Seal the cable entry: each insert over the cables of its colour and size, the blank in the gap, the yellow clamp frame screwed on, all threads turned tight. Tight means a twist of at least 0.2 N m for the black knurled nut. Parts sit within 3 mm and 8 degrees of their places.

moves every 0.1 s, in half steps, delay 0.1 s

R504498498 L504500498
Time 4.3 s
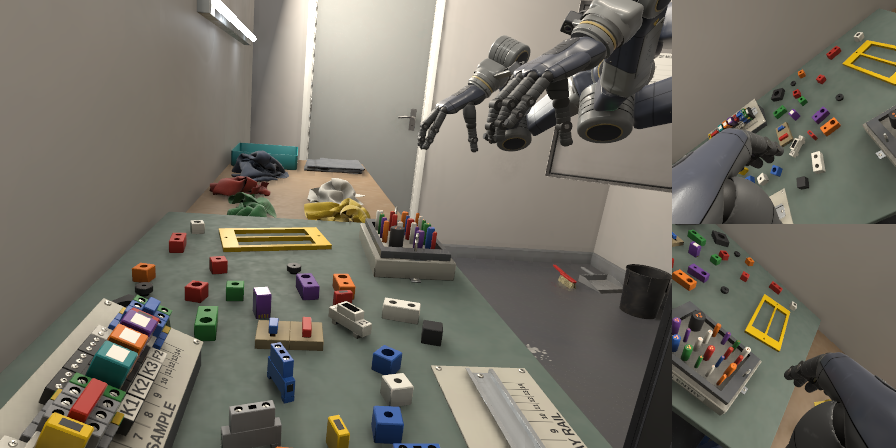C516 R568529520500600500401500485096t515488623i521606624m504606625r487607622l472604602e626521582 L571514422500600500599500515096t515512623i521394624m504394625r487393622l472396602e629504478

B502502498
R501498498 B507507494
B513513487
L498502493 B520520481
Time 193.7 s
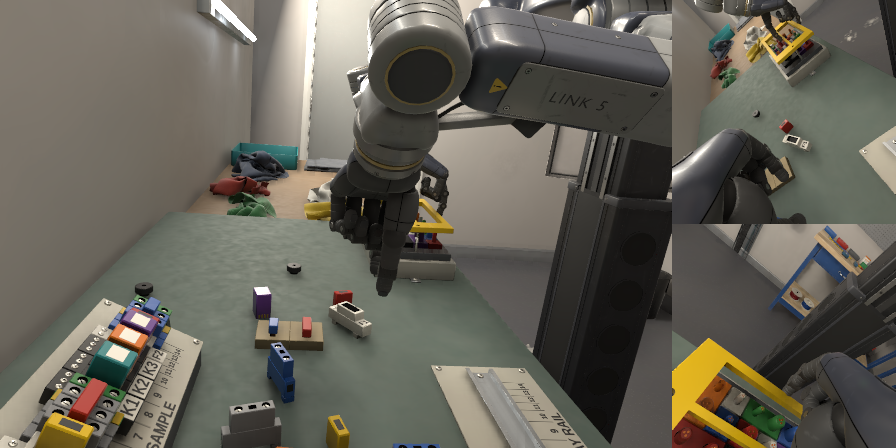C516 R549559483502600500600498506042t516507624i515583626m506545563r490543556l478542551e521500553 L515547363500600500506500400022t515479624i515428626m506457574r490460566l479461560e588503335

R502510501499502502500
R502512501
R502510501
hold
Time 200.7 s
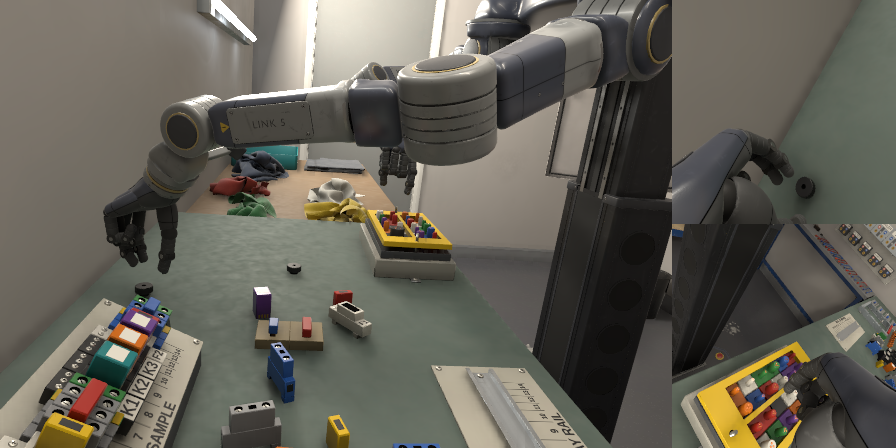C516 R536550502500600500547500412047t515504624i515589626m506544574r490540566l478540559e565493584 L435570415501600500588499453038t515479625i524427625m506427626r490460567l479461560e528505369

R488490519500536500500e546488509 L488502506
R490490517502536501500 L500498497
R490490517502536501500
R490492517500530500500
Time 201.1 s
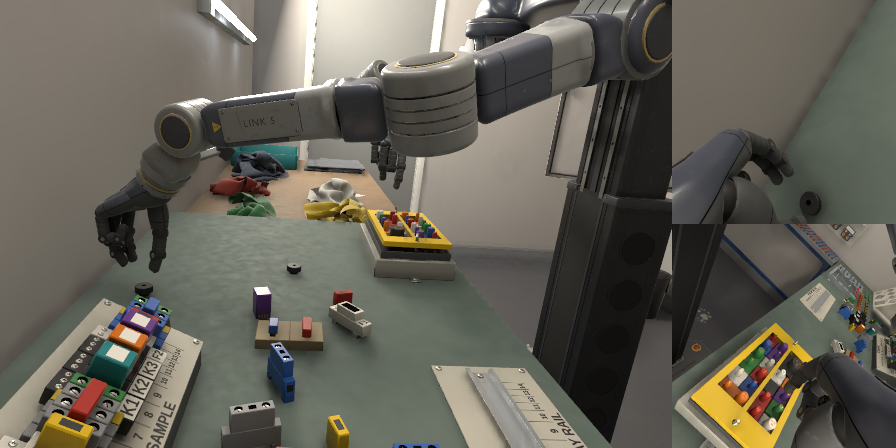C516 R533548507500600500518500402047t515504624i515589626m506544574r490540566l478540559e578491586 L432570417501600500590499456038t515480625i524427625m506427626r490460567l479461560e525505374

R492494514500524500500
R495496506500514500500
R500498500500506500500
hold
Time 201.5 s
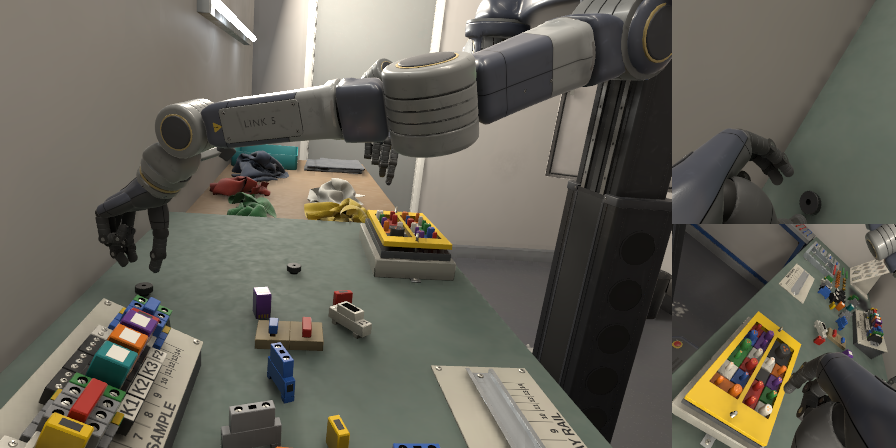C516 R531547509501600500506500400047t515504624i515589626m506544574r490540566l478540559e583491586 L432570417500600500590500456038t515480625i524427625m506427626r490460567l479461560e525505374

hold
R503498500
hold
hold
L502498497
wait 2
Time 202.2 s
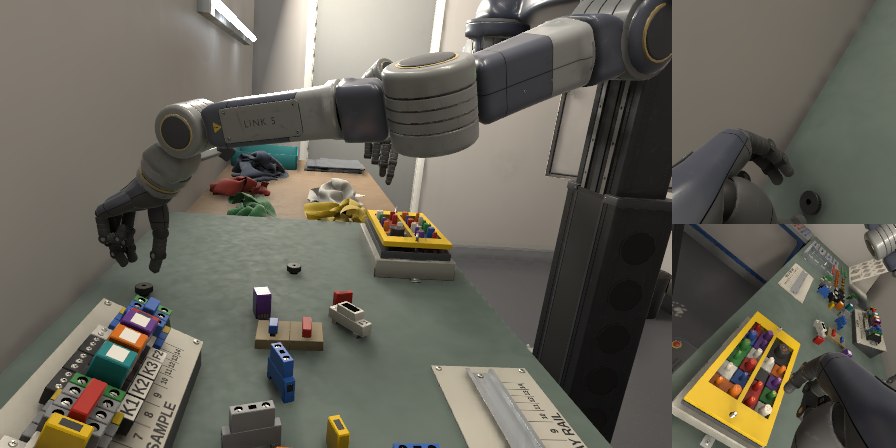C516 R531547509501600500506500400047t515504624i515589626m506544574r490540566l478540559e583490586 L432570417500600500590500456038t515480625i524427625m506427626r490460567l479461560e525505374

hold
L503516502t500498499m500501499r500500499l500500499
L505532504t500498500i500503501m500502500
L506534505t500494499i500502500m500503499
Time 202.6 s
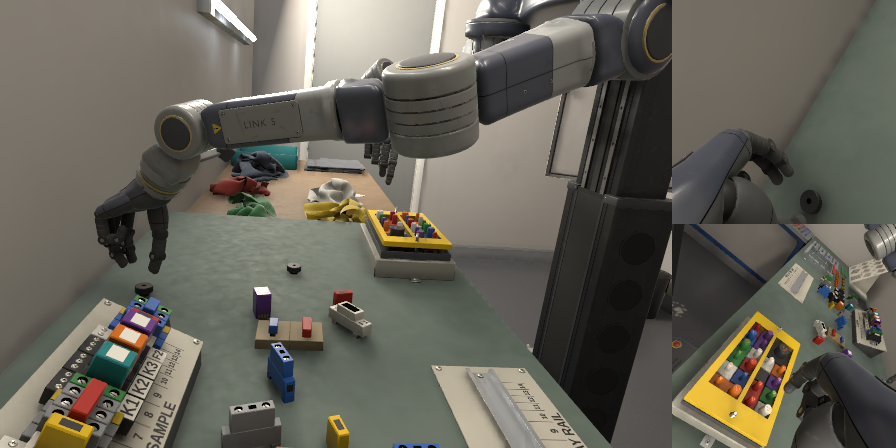C516 R531547509501600500506500400047t515504624i515589626m506544574r490540566l478540559e583490586 L432573417501600500590499457037t515479624i524427625m506427625r490460566l479461560e525507375

L506530502t500499500i500502500m500502500
L503528500
L503526500
L503514500
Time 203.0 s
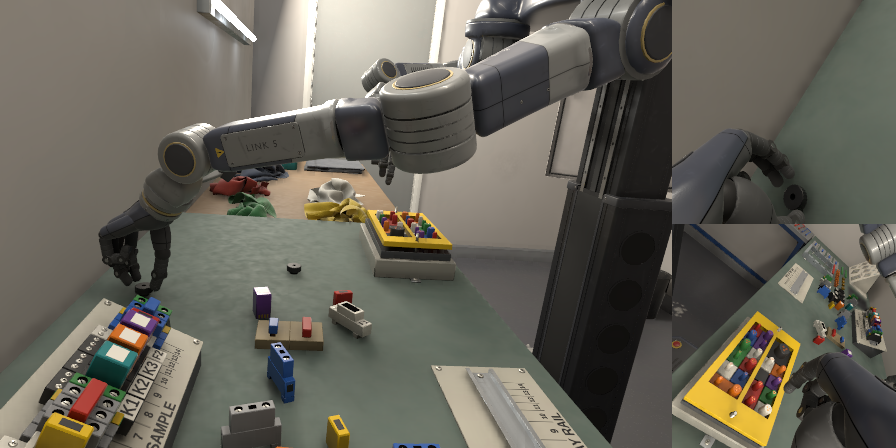C516 R531547509501600500506500400047t515504624i515589626m506544574r490540566l478540559e583490586 L433580418501600500590499456032t515476624i524429625m506429625r490460566l478461559e526510377

hold
hold
Lt500497500i500504500m500504500
Li500505500m500505500
Lt500496500i500505500
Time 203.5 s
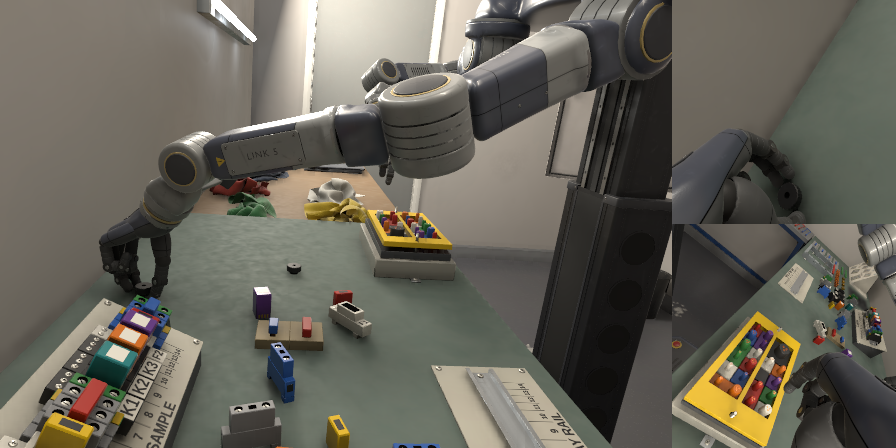C516 R531547509501600500506500400047t515504624i515589626m506544574r490540566l478540559e583490586 L433581418500600500590500456030t515476624i524431625m506431625r490460566l478461559e526510378

Lt500497500i500505500m500505500
Lt500497500i500505500m500505500
Lt500497500i500505500m500505500
Lt500501500i500506500m500505500
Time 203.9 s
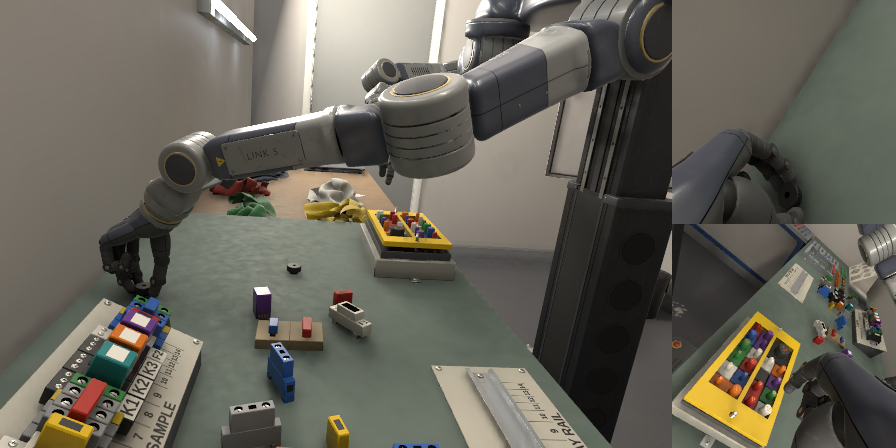C516 R531547509501600500506500400047t515504624i515589626m506544574r490540566l478540559e583490586 L433581418500600500590500456022t515473624i524436626m506436625r490460566l478461559e526510378

Lt500493499i500503499m500502499
Lt501484496i499506498m500505497r500500497l501499498
Lt502476493i498507497m500507496
Li498509497r500500497l501499497
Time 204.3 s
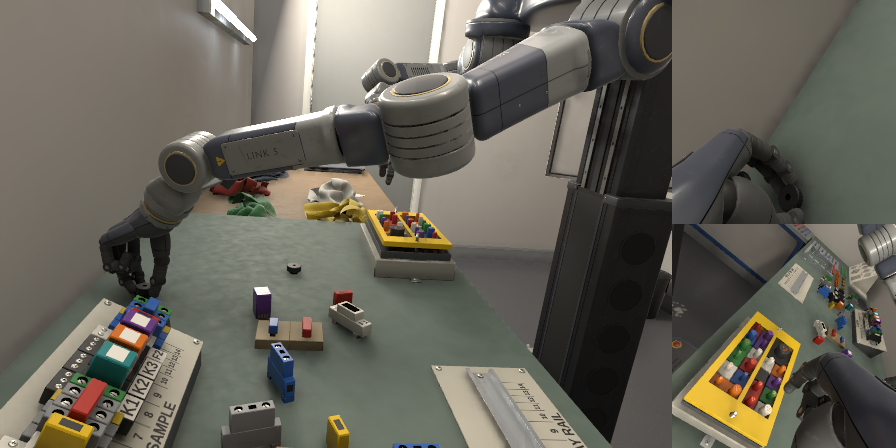C516 R531547509501600500506500400047t515504624i515589626m506544574r490540566l478540559e583490586 L433581418500600500590500456019t515472624i524438626m506438625r490460565l479461559e526510378

Lt502479493i498512496m499511496r500500497
Lr500500497l500500498
Lr500500497l500500498
Lr500500497l500500498
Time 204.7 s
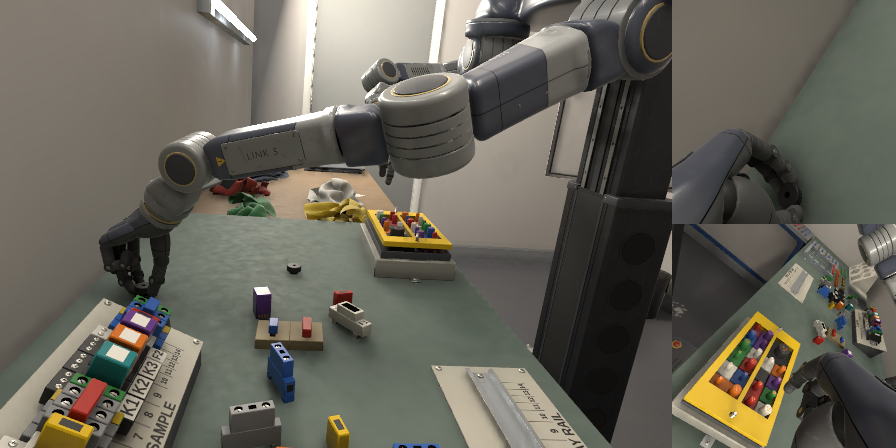C516 R531547509501600500506500400047t515504624i515589626m506544574r490540566l478540559e583490586 L433581418500600500590500456017t515471624i524438626m505439625r490460561l479460555e526510378

hold
L503494500r500499498l500499498
L503468500
L510442497500502500500
